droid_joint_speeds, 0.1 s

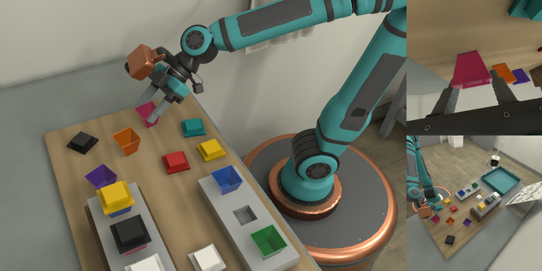R joints 25 -19 130 51 35 -69, 574 -129 53, 76 13 -64, -18 98 0, 52. Camera 772 639 755, -30 -63 -71, -91 42 1

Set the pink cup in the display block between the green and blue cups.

[-0.08, -0.11, -0.14, -0.32, 0.11, 0.42, 0.55]
